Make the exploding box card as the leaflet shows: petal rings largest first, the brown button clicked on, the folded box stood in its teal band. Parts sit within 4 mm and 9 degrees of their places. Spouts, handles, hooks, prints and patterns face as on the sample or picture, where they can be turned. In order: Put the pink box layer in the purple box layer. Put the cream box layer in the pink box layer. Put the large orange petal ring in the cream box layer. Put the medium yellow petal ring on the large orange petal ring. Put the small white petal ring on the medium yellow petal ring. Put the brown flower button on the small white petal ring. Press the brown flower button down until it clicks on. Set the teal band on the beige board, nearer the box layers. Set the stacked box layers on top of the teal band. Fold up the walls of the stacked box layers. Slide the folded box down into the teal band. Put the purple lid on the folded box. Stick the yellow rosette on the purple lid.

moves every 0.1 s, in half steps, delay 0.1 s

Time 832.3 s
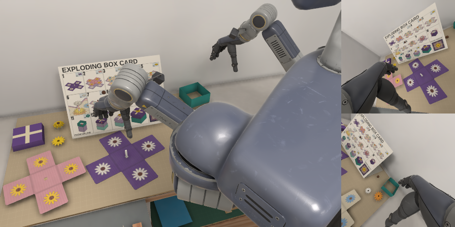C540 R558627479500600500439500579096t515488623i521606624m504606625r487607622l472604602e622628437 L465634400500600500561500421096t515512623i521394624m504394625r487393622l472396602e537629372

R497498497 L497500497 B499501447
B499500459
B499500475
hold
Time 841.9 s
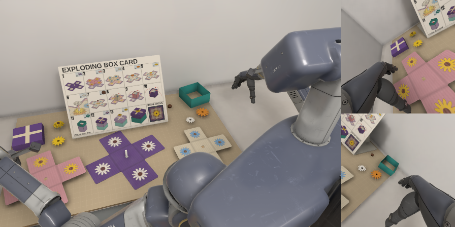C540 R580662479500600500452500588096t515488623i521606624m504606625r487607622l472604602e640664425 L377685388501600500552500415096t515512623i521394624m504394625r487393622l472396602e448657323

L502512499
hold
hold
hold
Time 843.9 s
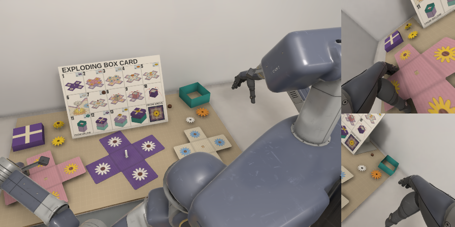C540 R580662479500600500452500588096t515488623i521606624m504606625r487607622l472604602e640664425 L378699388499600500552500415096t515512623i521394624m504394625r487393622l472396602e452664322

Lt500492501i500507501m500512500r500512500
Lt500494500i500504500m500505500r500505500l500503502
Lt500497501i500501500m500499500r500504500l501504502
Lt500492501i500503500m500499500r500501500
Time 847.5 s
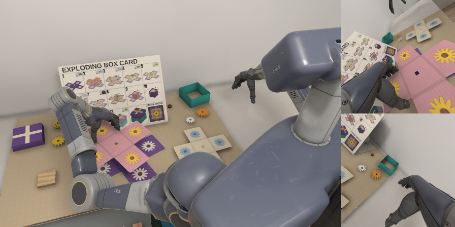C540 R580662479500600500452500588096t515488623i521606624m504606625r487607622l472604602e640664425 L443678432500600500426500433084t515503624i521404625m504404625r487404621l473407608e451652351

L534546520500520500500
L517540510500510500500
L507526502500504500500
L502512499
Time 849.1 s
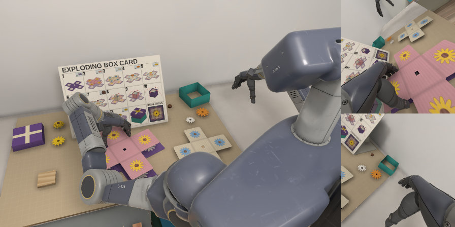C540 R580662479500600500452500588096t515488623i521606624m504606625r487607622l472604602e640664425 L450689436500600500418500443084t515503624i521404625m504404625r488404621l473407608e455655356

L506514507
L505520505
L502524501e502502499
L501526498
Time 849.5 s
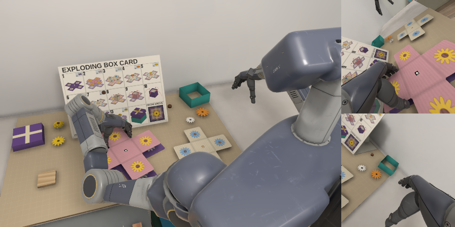C540 R580662479500600500452500588096t515488623i521606624m504606625r487607622l472604602e640664425 L451692438500600500418500443084t515503624i521404625m504404625r488404621l473407608e456656357

L499524496
L501522496
L501516498t500491501i500505501m500502500
L502508499t500497500i500502500m500501500r500501500
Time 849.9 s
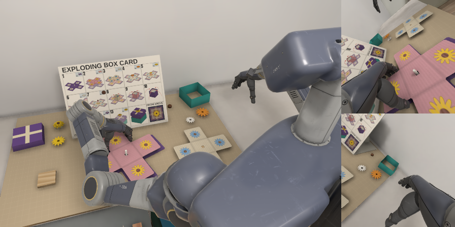C540 R580662479500600500452500588096t515488623i521606624m504606625r487607622l472604602e640664425 L451698437500600500418500443084t515503624i521404625m504404625r488404621l473407608e457657356

Lt500501500i500499500m500499500r500499500l500499500
L499500498t500502500i500498500m500498500r500497500l500498499
Lt500503500i500496500m500496500r500496500l500497499
Lt500503500i500496500m500495500r500495500l500495498
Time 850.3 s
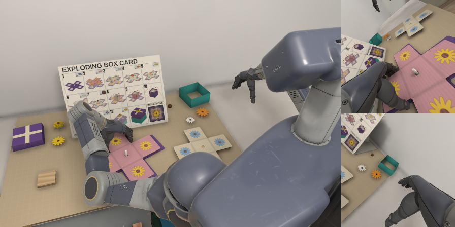C540 R580662479500600500452500588096t515488623i521606624m504606625r487607622l472604602e640664425 L451699438500600500418500443088t515506624i521402625m504402625r488402621l473407608e457658357

L501498498t500506499i500493499m500492500r500493500l499488494
Lt500505499r500494500
Lr500496500
hold
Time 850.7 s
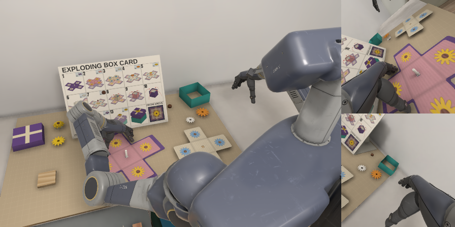C540 R580662479500600500452500588096t515488623i521606624m504606625r487607622l472604602e640664425 L451699438500600500418500443096t515511623i521394624m504395625r488395621l472397603e457658357

hold
hold
hold
hold
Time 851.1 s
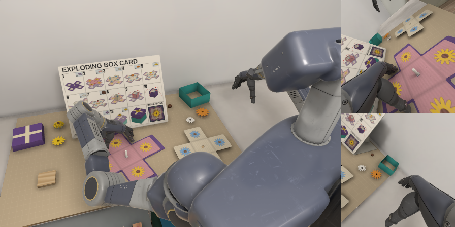C540 R580662479500600500452500588096t515488623i521606624m504606625r487607622l472604602e640664425 L451699438500600500418500443096t515512623i521394624m504394625r488393621l472396602e457658357

hold
hold
L501482498
L504464499t500494501i500504501m500504500r500505500l500503502
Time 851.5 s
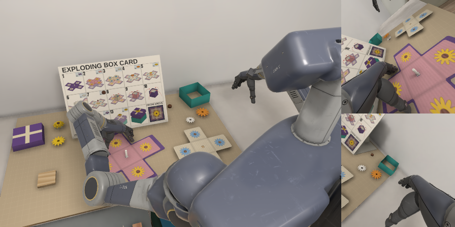C540 R580662479500600500452500588096t515488623i521606624m504606625r487607622l472604602e640664425 L451698438500600500418500443096t515512623i521394624m504394625r488393621l472396602e457658357

L521450500500502500500i500505501m500505500l500504502
L542446503500504500500t500496501i500505501m500505500r500505500
L565444509500506500500
L582448511500508500500
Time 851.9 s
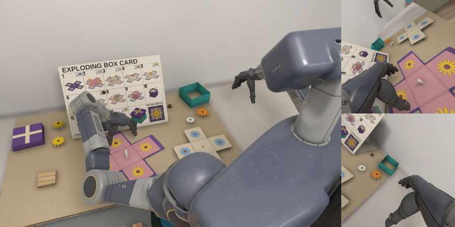C540 R580662479500600500452500588096t515488623i521606624m504606625r487607622l472604602e640664425 L457688438500600500417500445092t515507624i521400625m504399625r488399621l472400604e456656357

L595462513500508500500l500501501e511500518
L601476514500510500500
L603486513500510500500l500500501
L603494513499510498500
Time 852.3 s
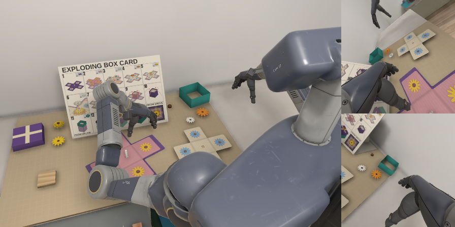C540 R580662479500600500452500588096t515488623i521606624m504606625r487607622l472604602e640664425 L475681441499600500414499450092t515507624i521400626m504399625r488399621l472400605e459657361

L603498513499510498500
L604500515502508499500
L604500515502508499500e527500532
L603500513499510498500
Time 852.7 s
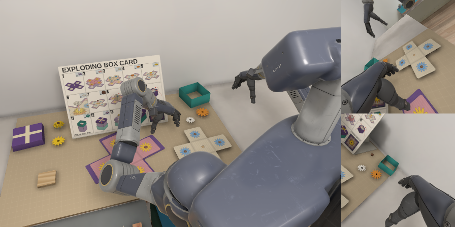C540 R580662479500600500452500588096t515488623i521606624m504606625r487607622l472604602e640664425 L501680445499600500410500457092t515507624i521400626m504399625r488399621l472401605e466659367

L601498514499510498500
L601500514500510500500
L594506511502508499500
L581514509502506499500
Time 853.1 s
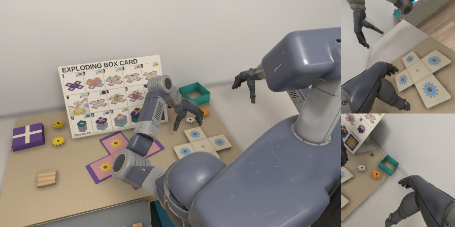C540 R580662479500600500452500588096t515488623i521606624m504606625r487607622l472604602e640664425 L523681448500600499407499464092t515507624i521400626m504399625r488399621l472401605e473658375

L549526505500504500500
L519532501
L502526499
L499514496
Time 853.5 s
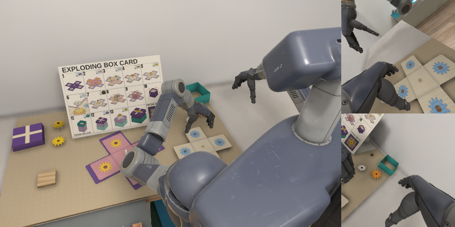C540 R580662479500600500452500588096t515488623i521606624m504606625r487607622l472604602e640664425 L532686450499600499406499466092t515507624i521400626m504399625r488399621l472401605e479660378

L499504496
hold
hold
hold
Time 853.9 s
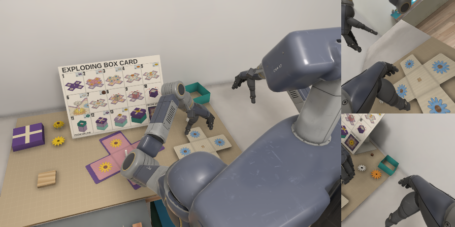C540 R580662479500600500452500588096t515488623i521606624m504606625r487607622l472604602e640664425 L532688450500600500406500466092t515507624i521400626m504400625r488399621l472401605e479661377

hold
hold
L498510499e495500497
L494520500502500499500e496504493
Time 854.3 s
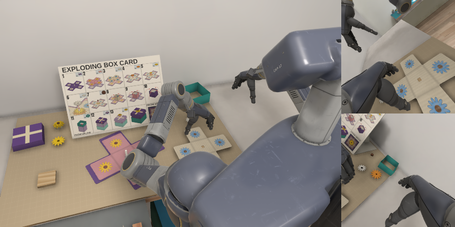C540 R580662479500600500452500588096t515488623i521606624m504606625r487607622l472604602e640664425 L532688450500600500406500466092t515507624i521400626m504399625r488399621l472401605e479661377

L494526500e500508492
L497528497
L499530496
L498530499
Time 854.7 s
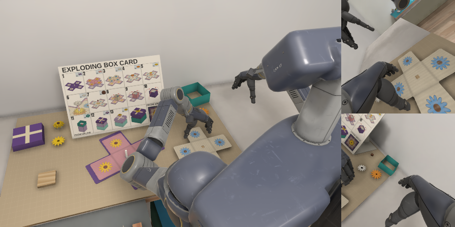C540 R580662479500600500452500588096t515488623i521606624m504606625r487607622l472604602e640664425 L532694450500600500406500466092t515507624i521400626m504399625r488399621l472401605e479663375

L499524498
L499516498
L499508496
hold
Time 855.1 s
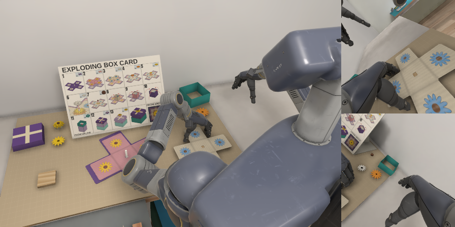C540 R580662479500600500452500588096t515488623i521606624m504606625r487607622l472604602e640664425 L531699450500600500406500466092t515507624i521400626m504400625r488399621l472401605e480665374

hold
Lt500496500i500504500m500504500r500505500l500504502
Lt500488500i500512500m500512500r500512500l500509504
Lt500488500i500511500m500512500r500512500l500504502
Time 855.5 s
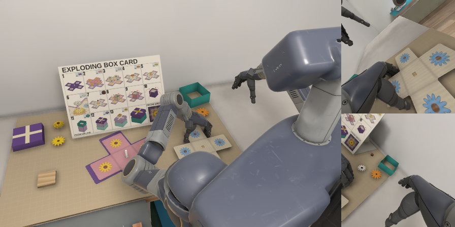C540 R580662479500600500452500588096t515488623i521606624m504606625r487607622l472604602e640664425 L531699450500600500406500466086t515504625i521403626m504402625r488402621l472404607e480665374

Lt500498500i500499500m500501500r500505500l500502501
Lt500494501i500501500m500498500r500501500l500501501
Lt500489501i500503500m501500500r500501500
Lm500502500
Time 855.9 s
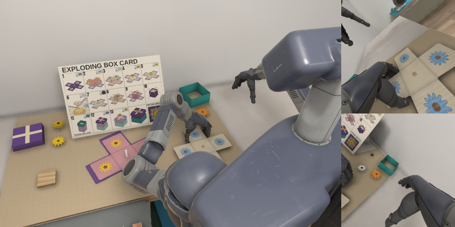C540 R580662479500600500452500588096t515488623i521606624m504606625r487607622l472604602e640664425 L531699450500600500406500466074t516497625i521408626m504407625r488409621l472409609e480665374

Lt500490500i500506500m500503500r500503500l500502500
Lm500503500
Lt499490500m500503500
hold
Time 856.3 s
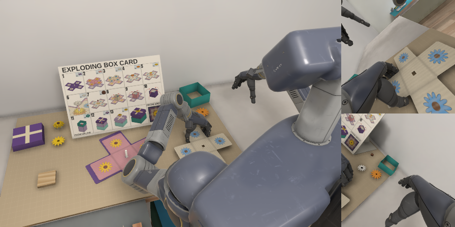C540 R580662479500600500452500588096t515488623i521606624m504606625r487607622l472604602e640664425 L531699450500600500406500466072t516496625i521409625m504409625r487410621l472411609e480665374

L499496498
L499482498
L499462498
L497448497
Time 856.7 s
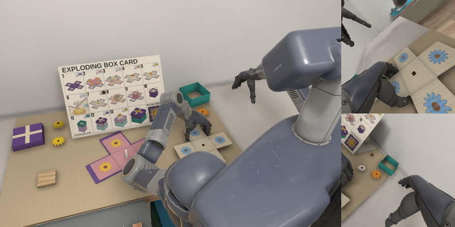C540 R580662479500600500452500588096t515488623i521606624m504606625r487607622l472604602e640664425 L531697450500600500406500466072t515496625i521409625m504409625r487410621l472411609e480664374

L488442495
L462442490500496500500
L432446486500494500500
L409462479499492498500e456488475
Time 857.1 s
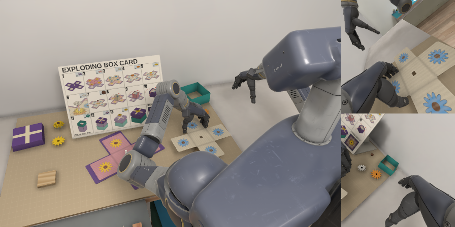C540 R580662479500600500452500588096t515488623i521606624m504606625r487607622l472604602e640664425 L526684449500600500407500464072t515496625i521409625m504409625r487410621l472411609e477661376

L396476477499490498500
L392490476500490500500
L392496476500492500500
L392500476498492501500
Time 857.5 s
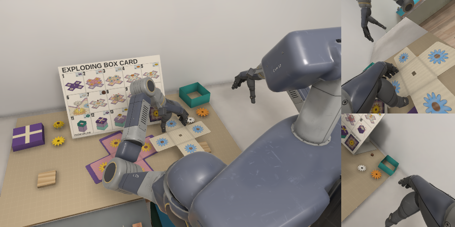C540 R580662479500600500452500588096t515488623i521606624m504606625r487607622l472604602e640664425 L503680445501600501409501458072t515496625i521409625m504409625r487410621l472411609e468660368

L390500476498490501500
L390500478501490502500e467486470
L392498478501490502500
L392498476500492500500
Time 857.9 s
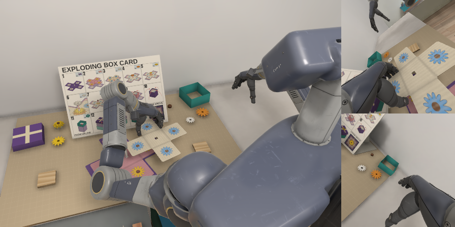C540 R580662479500600500452500588096t515488623i521606624m504606625r487607622l472604602e640664425 L479680440500600501413501452072t515496625i521409625m504409625r487410621l472411609e461659361

L394502477500492500500
L401512480501492502500
L412520481501492502500
L440530485
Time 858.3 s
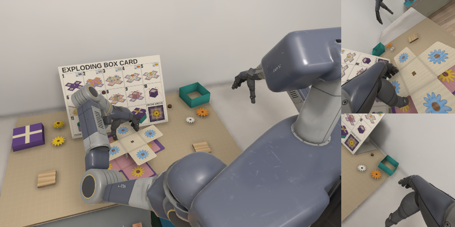C540 R580662479500600500452500588096t515488623i521606624m504606625r487607622l472604602e640664425 L457682436500600501416501446072t515496625i521409625m504409625r487410621l472411609e456655357

L473536493500498500500
L493528496
L499516498
hold
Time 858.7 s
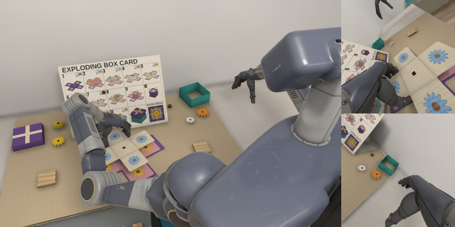C540 R580662479500600500452500588096t515488623i521606624m504606625r487607622l472604602e640664425 L450688435501600501417501445072t515496625i521409625m504409625r487410621l472411609e455656355

hold
hold
L501500498
hold
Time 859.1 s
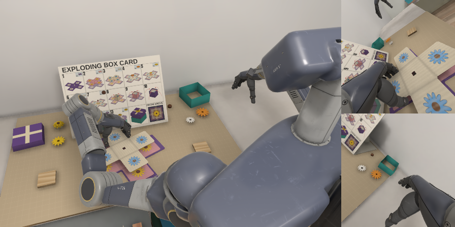C540 R580662479500600500452500588096t515488623i521606624m504606625r487607622l472604602e640664425 L450689435501600501417501445072t515496625i521409625m504409625r487410621l472411609e455656355

hold
hold
hold
hold
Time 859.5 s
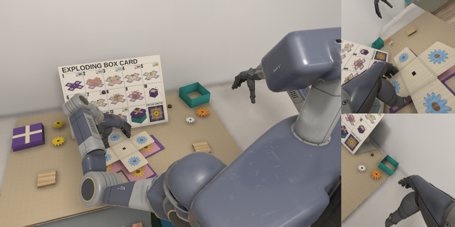C540 R580662479500600500452500588096t515488623i521606624m504606625r487607622l472604602e640664425 L451689435501600501417501445072t515496625i521409625m504409625r487410621l472411609e455656355

hold
hold
hold
L504506501
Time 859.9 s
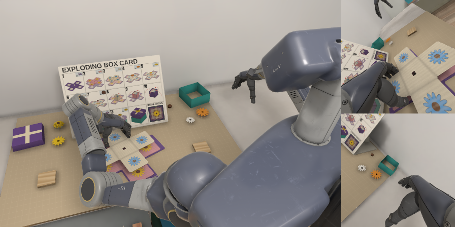C540 R580662479500600500452500588096t515488623i521606624m504606625r487607622l472604602e640664425 L451689435501600501417501445072t515496625i521409625m504409625r487410621l472411609e455656355

L507512504500498500500
L507518504e501500502
L504520501
L500522500
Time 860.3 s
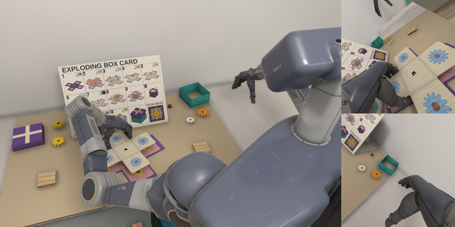C540 R580662479500600500452500588096t515488623i521606624m504606625r487607622l472604602e640664425 L452692436501600500417501444072t515496625i521409625m504409625r487410621l472411609e456657355

L501522498
L501520498
L501516498t501492500i499504501m500502500
L501508498t500497500i500501500m500501500r500501500
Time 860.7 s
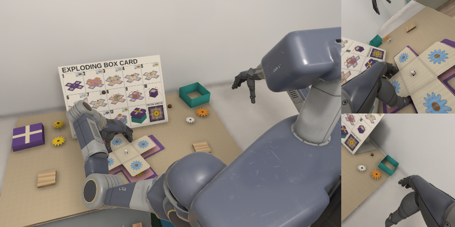C540 R580662479500600500452500588096t515488623i521606624m504606625r487607622l472604602e640664425 L452697436501600500417501444072t515496625i521409625m504409625r487410621l472411609e457658355

Lt500501500i500499500m500499500r500499500l500499500
Lt499502500i500498500m500498500r500497500l500498500
Lt500503500i500497500m500496500r500496500l500497500
Lt500504500i500496500m500495500r500495500l500496499
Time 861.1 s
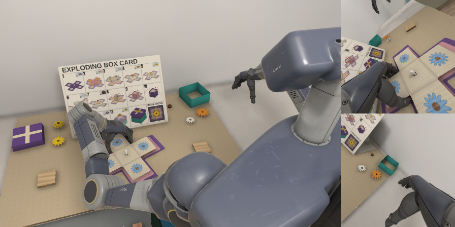C540 R580662479500600500452500588096t515488623i521606624m504606625r487607622l472604602e640664425 L452698436501600500417501444076t515499625i521407625m504408625r487408621l472409609e457659355

Lt500506500i500493500m500493500r500492500l500490496
Lt500505500r500494500l500492496
Lt500504500
hold
